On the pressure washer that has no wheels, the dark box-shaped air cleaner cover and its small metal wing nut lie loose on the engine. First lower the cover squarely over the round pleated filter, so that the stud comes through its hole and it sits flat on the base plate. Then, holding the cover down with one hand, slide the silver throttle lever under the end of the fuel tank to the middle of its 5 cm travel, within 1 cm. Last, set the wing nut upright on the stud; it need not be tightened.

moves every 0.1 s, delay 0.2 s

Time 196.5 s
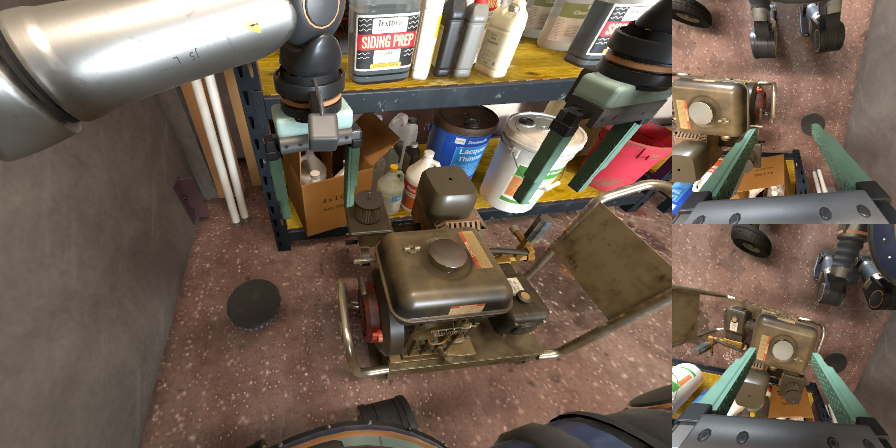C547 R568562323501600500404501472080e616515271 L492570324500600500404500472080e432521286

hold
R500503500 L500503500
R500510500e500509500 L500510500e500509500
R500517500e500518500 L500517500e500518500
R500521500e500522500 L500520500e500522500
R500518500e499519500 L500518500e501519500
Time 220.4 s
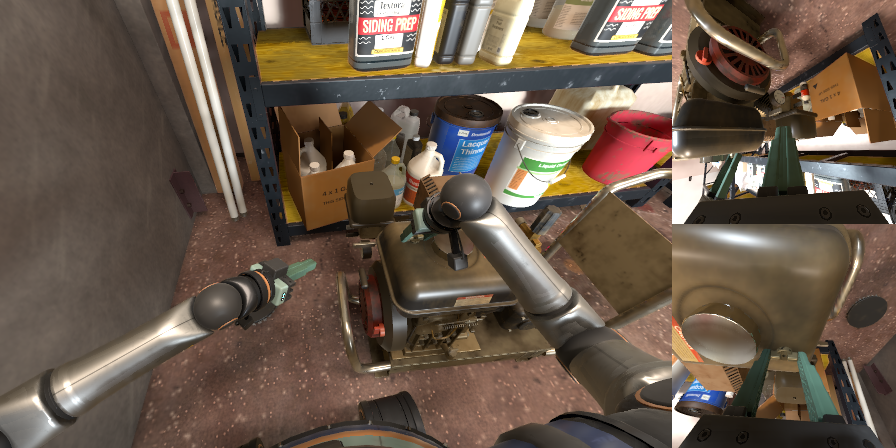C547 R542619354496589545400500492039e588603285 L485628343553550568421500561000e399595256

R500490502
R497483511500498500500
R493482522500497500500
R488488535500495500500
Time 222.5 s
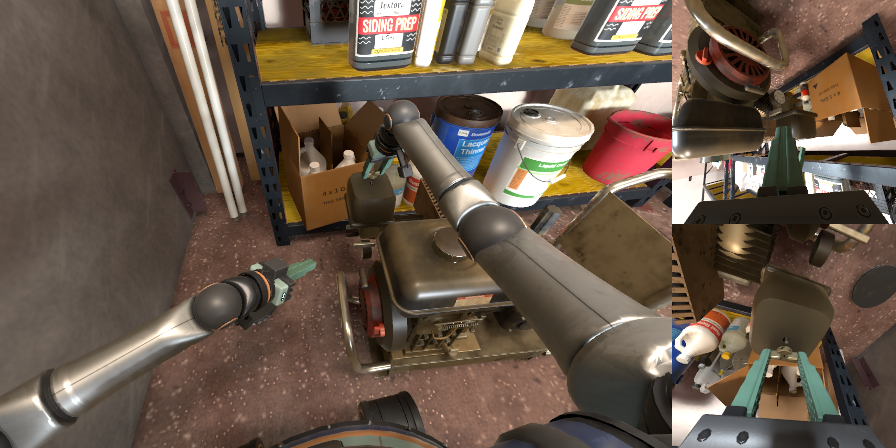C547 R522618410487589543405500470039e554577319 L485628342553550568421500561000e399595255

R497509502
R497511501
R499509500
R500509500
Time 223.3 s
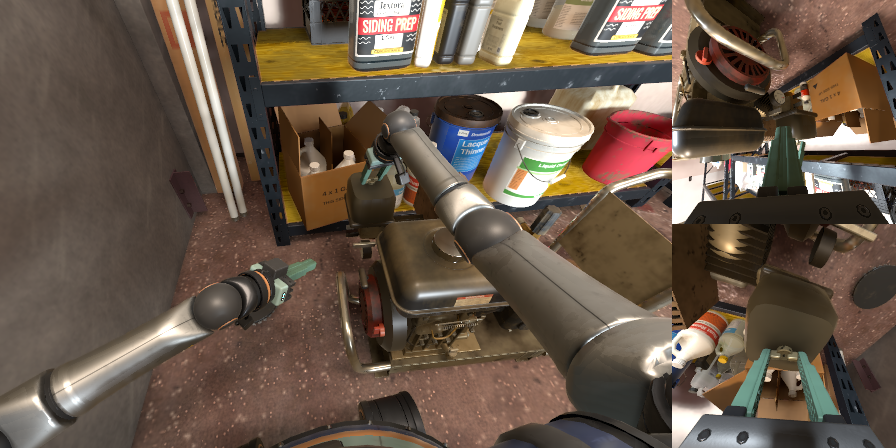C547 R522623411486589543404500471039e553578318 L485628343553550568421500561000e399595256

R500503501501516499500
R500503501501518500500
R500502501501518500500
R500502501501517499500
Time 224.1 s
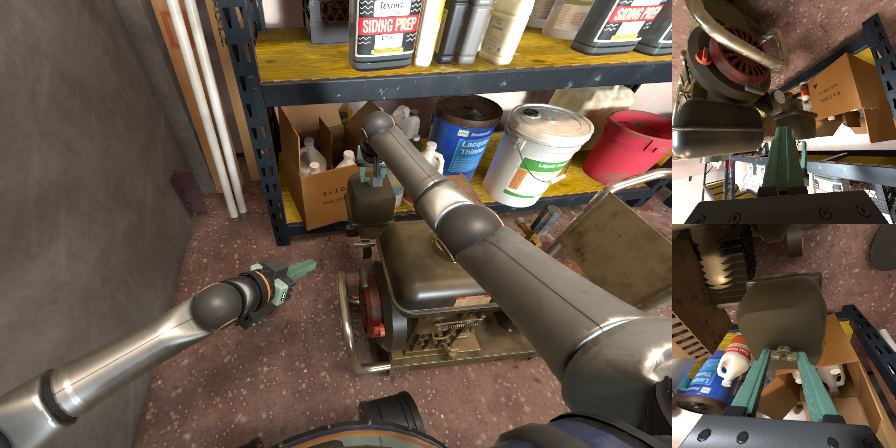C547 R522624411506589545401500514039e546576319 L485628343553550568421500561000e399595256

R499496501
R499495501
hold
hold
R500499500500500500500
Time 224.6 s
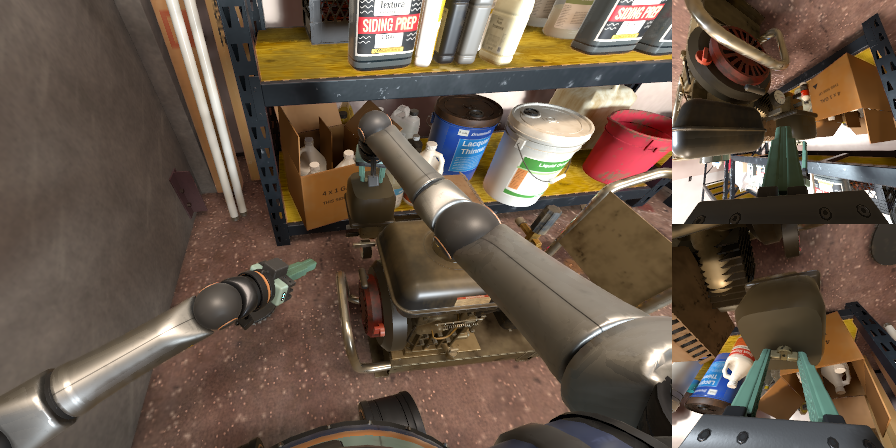C547 R522624411508589544402500518039e545576319 L485628342553550568421500561000e399595255

hold
hold
hold
R500500500
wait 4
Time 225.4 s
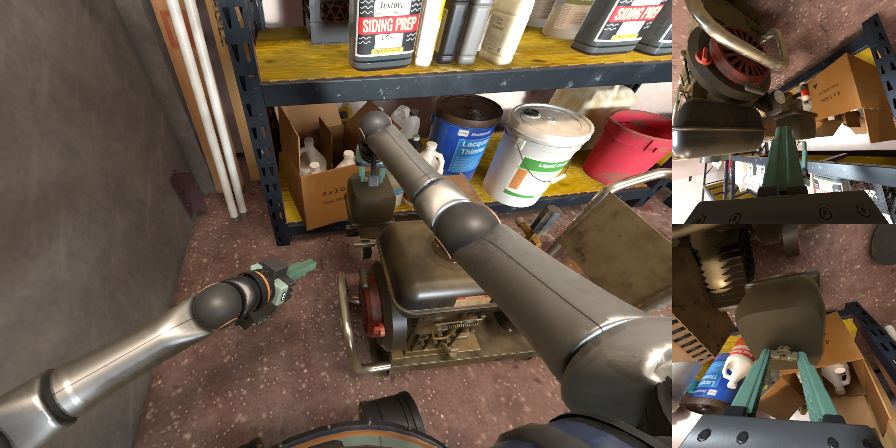C547 R522624411508589544402500518039e545575319 L485628342553550568421500561000e399595255

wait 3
R500500500500500500526 L500500500500500500540
L500500500500500500540
L500500500500500500540
L500500500500500500540
L500500500500500500540
L500500500500500500540
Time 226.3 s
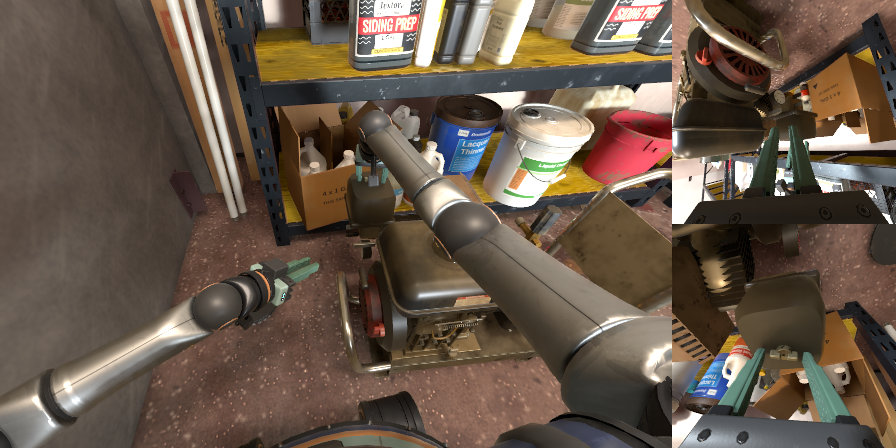C547 R522624411507589544402499518059e545575319 L485628342553550568421500561018e399595255

L500500500500500500540
L500500500500500500535
hold
hold
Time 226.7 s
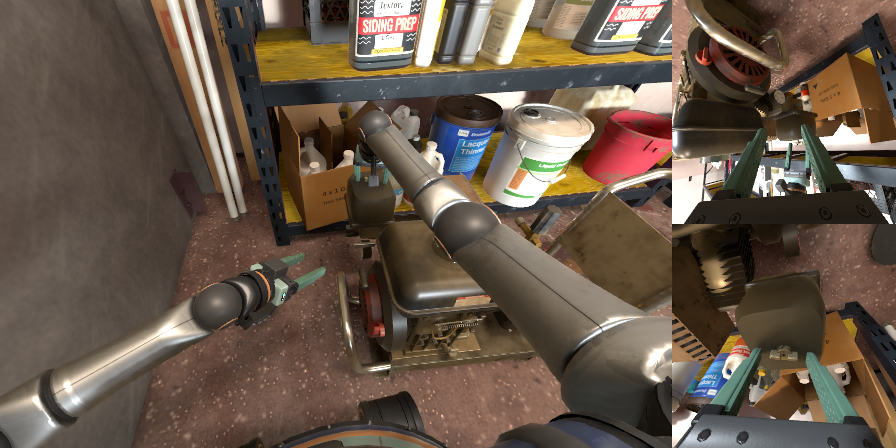C547 R522624411508589544402500518065e545575319 L485628342553550568421500561054e399595255

hold
hold
R500499500
R500493500
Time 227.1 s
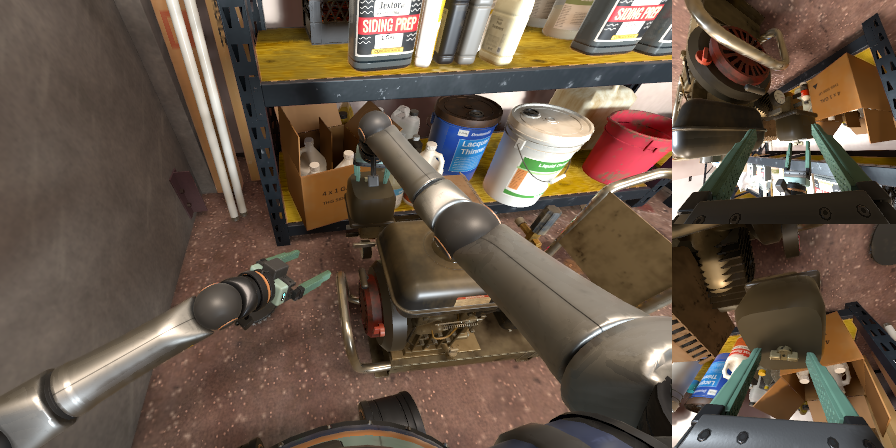C547 R522624411508589544402500518065e545576319 L485628342553550568421500561080e399595255

R499486500501500499500
R499479499
R499474498
R499467494
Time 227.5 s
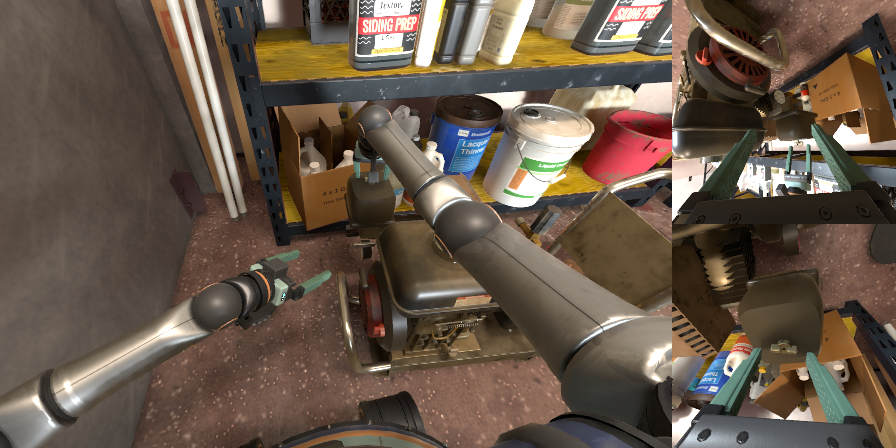C547 R522620411508589545402500518065e545575319 L485628342553550568421500561080e399595255

R498463491
R499464491
R498470492
R499479494
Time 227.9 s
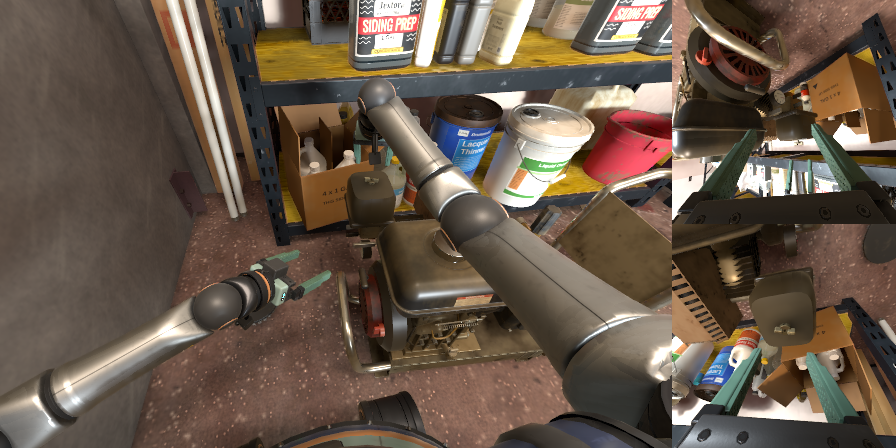C547 R521605408508589545402500518065e547573320 L485628342553550568421500561080e399595255

R499486496
R500494498
hold
R500500500
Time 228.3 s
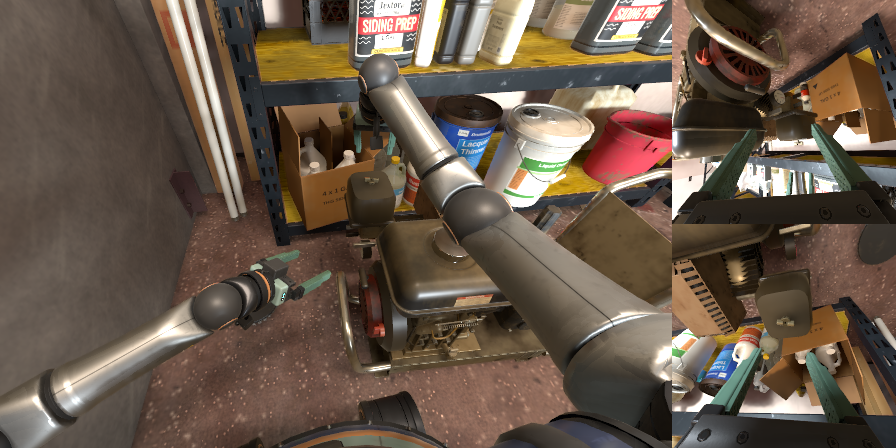C547 R521596405508589545402500518065e547571321 L485628342553550568421500561080e399595255

hold
R500500500
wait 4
L500499500
hold
hold
hold
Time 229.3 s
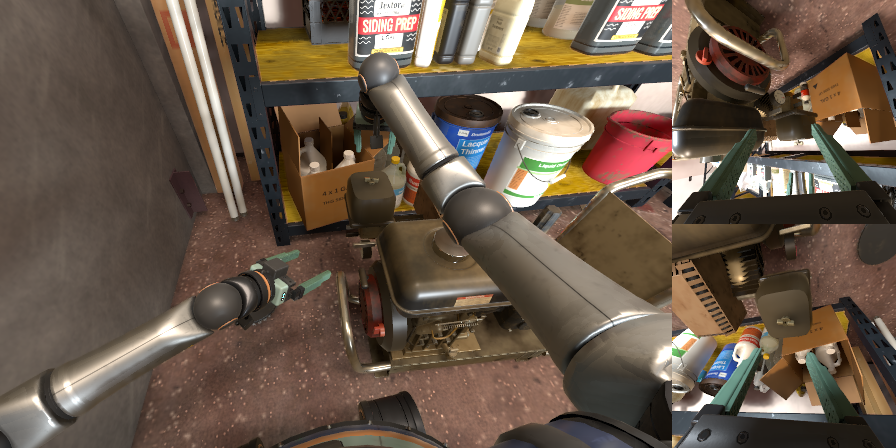C547 R521596405508589545402500518065e547570321 L485628342553550568421500561080e399595255

hold
hold
hold
hold
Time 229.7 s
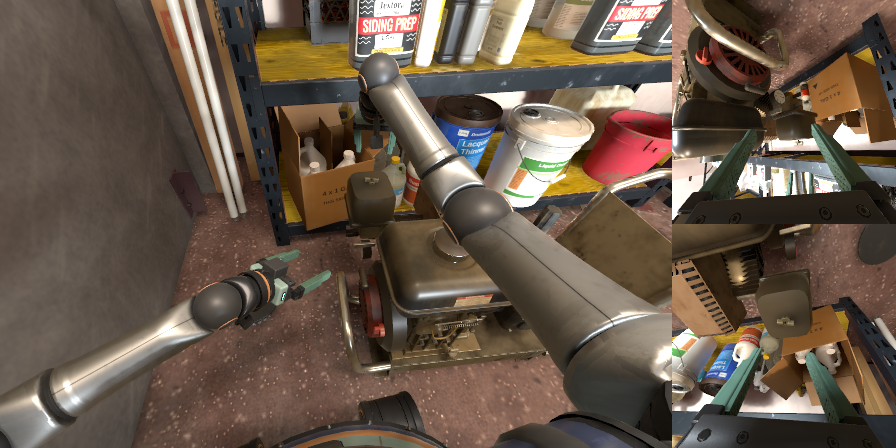C547 R521596405508589545402500518065e547571321 L485628342553550568421500561080e399595256

hold
hold
hold
hold
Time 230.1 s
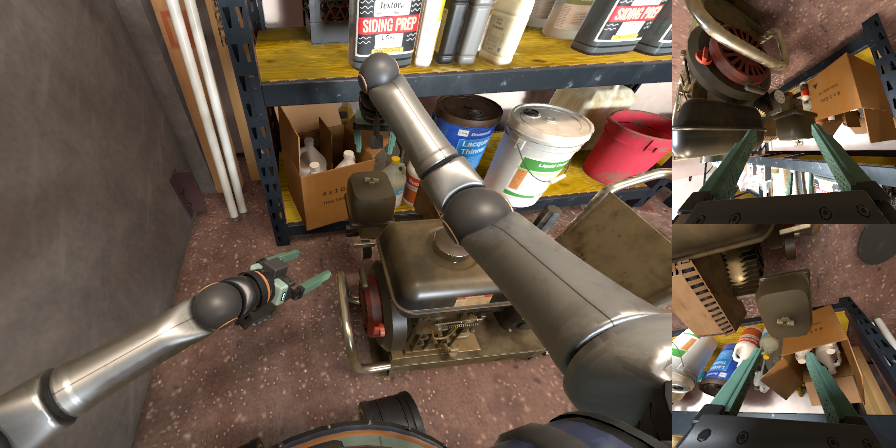C547 R521596405508589545402500518065e547571321 L485628342553550568421500561080e399595255

done
